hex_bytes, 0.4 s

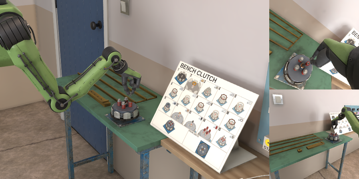R -13 708 1618, 0 100 1, 84 0 54, 1, tips 15 36 124, 16 58 125, 7 46 63, -10 43 56. Base. Camera 844, 0 40 92, 100 -1 0

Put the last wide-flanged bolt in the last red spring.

7F07F78808027F1827FFF800800800800800800800800800800800800800800800
